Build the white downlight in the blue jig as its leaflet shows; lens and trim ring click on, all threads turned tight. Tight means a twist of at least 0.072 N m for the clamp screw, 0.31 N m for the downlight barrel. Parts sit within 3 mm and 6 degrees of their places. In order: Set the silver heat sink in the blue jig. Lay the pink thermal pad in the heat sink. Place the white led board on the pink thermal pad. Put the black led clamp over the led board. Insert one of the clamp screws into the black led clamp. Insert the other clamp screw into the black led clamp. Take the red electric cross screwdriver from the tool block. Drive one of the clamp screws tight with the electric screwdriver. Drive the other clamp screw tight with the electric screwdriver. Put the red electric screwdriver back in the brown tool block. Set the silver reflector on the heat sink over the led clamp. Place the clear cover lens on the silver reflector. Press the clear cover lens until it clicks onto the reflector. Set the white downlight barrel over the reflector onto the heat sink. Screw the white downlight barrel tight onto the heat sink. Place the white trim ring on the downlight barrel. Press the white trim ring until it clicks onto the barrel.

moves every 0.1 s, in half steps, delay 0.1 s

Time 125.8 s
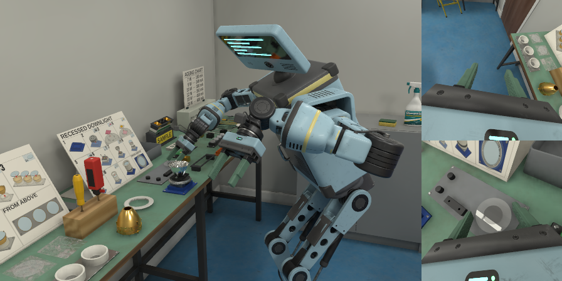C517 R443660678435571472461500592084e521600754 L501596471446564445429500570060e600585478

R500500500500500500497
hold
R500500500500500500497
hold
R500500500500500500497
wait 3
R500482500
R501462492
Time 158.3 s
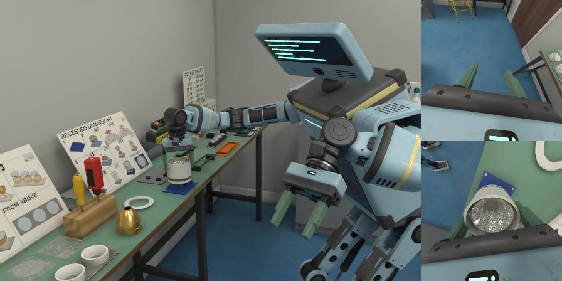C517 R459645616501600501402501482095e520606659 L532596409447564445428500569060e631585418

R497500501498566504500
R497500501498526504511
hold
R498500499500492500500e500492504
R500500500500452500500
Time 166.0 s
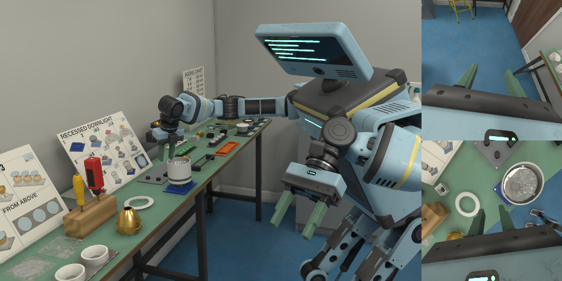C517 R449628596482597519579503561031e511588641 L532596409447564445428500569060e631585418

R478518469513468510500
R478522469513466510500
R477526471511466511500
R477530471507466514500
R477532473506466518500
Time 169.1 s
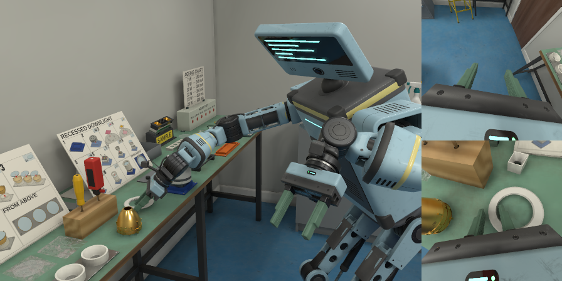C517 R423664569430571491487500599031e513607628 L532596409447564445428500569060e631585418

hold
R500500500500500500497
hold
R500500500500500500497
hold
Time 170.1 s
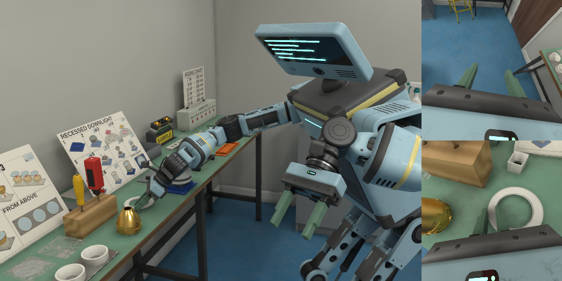C517 R423664569430571491487500599017e513607628 L532596409447564445428500569060e631585418

hold
R500500500500500500497
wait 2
R500478500e496482505
R503454503
R509426519
R522414535
R531404545
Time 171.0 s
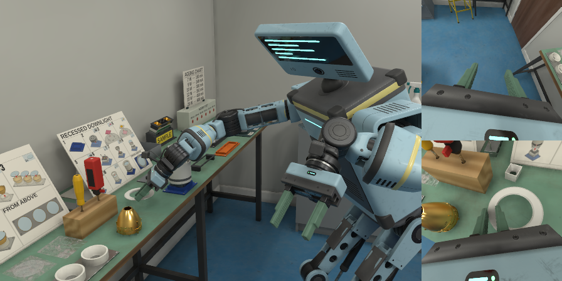C517 R424653571430571491487500599017e512602633 L532596409447564445428500569060e631585418

R539408551500500500500
R548416557
R556424562
R565444568e532468589
R571462575e540476590
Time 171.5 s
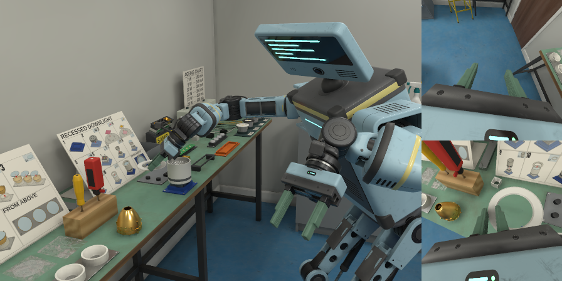C517 R437630586429570491487500599017e515591654 L532596409447564445428500569060e632585418

R573482580e550488592
R570496581e556496588
R555504566e548498567
R537506548
R519504523
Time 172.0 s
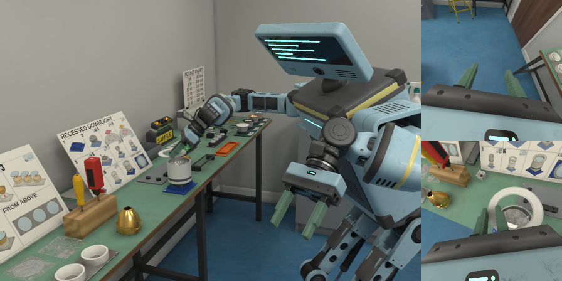C517 R454626605429570491487500599017e528588676 L532596410447564445428500569060e631585418

hold
hold
hold
hold
R509514495
R516526492502500501500
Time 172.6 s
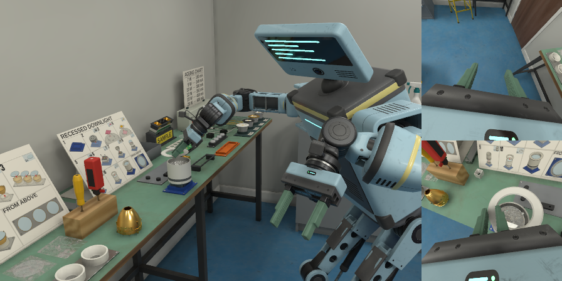C517 R455627606430571491487500599017e531588679 L532596409447564445428500569060e631585418

R519530491
R514526493501500503500
R508524497
R503520499
R501512498
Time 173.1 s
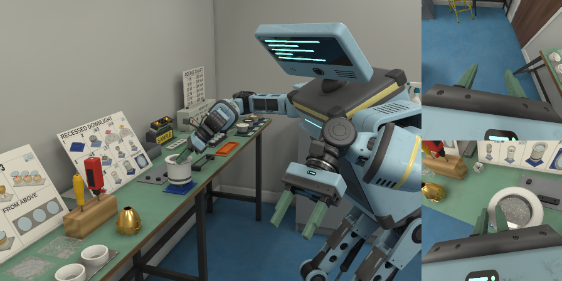C517 R459634605429570492487499599017e531591679 L532596409447564445428500569060e631585418

hold
hold
R500504500501500498509
hold
hold
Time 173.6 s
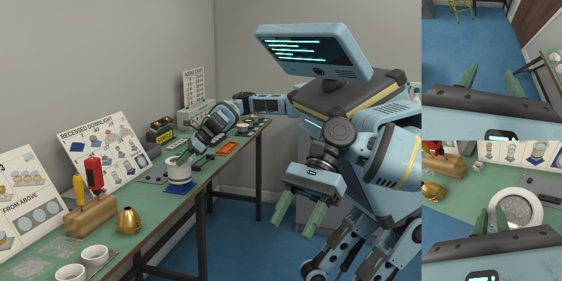C517 R459635604429570492487499599025e530592679 L532596409447564445428500569060e631585418

hold
R499492502500500500540
R500480506500500500540
R498478521500500500540
R494488541500500500529
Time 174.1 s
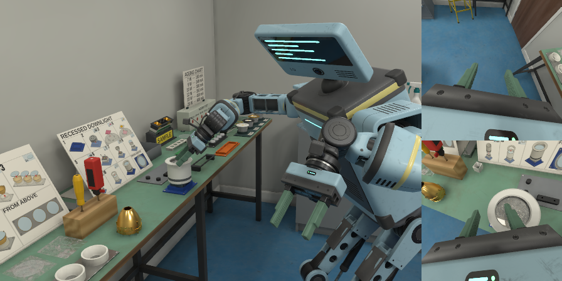C517 R459633605429570492487498599062e531591679 L532596409447564445428500569060e631585418

R492496551
R493500547
R496500531
hold
R499504502
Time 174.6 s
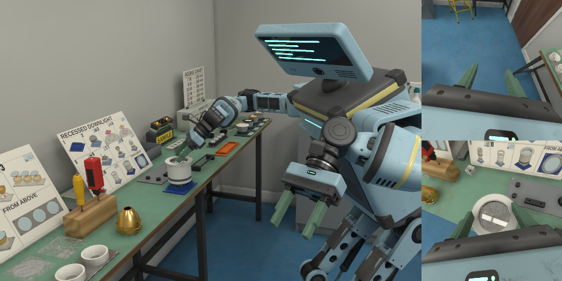C517 R457632616429570492487498599083e537590685 L532596409447564445428500569060e631585418

R500510500
R500516500
R500518500
R502522501
R501528503501500498500
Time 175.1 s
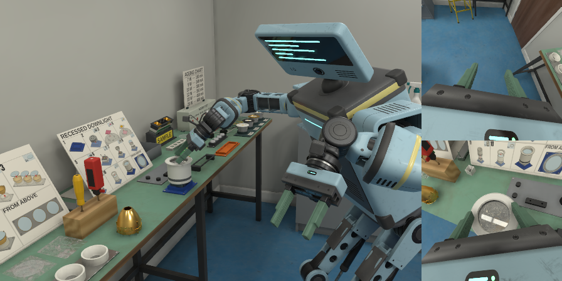C517 R457633615428569491487499599083e537590686 L533596409447564445428500569060e631585418

R500536504
R500542504
R501546503
hold
hold
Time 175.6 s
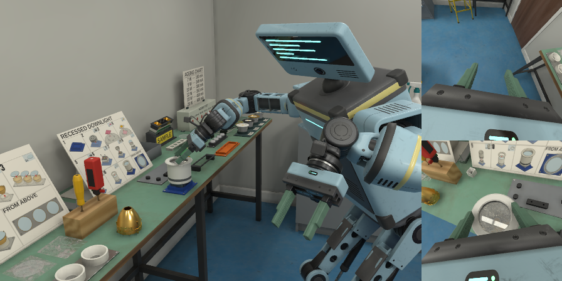C517 R457634615426567490487500599083e538591686 L533596409447564445428500569060e631585418

hold
R502526505
R504506506505500489526
R507476505e498478499
R516446504
R539424505
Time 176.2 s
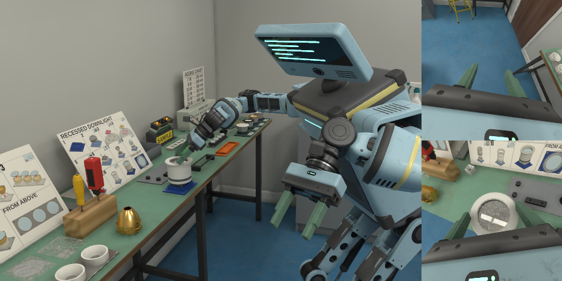C517 R458632616429570491487499599106e538590686 L532596409447564445428500569060e631585418

R562422508
R568424509
R566428508
R552444506
R534462506
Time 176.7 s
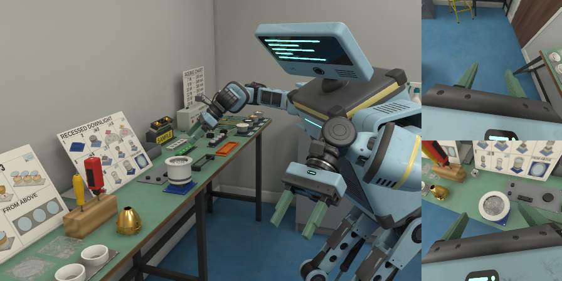C517 R472612617429570491487499599109e544583691 L532596409447564445428500569060e631585418

R516482502
hold
R500500500
hold
R500500500
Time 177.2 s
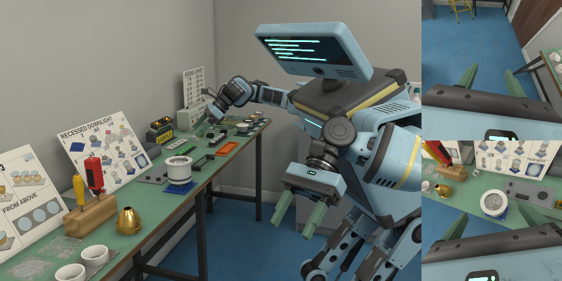C517 R477607618429570491487499599109e546581693 L532596409447564445428500569060e631585418

hold
hold
hold
hold
hold
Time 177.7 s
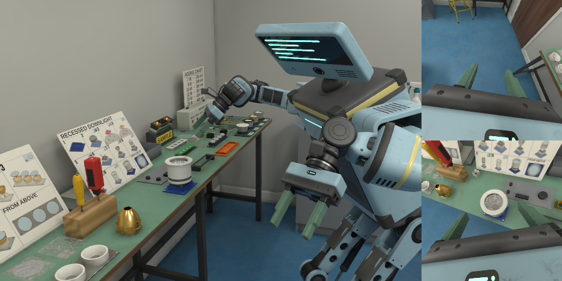C517 R477607618429570492487499599109e546581693 L532596409447564445428500569060e631585418

done
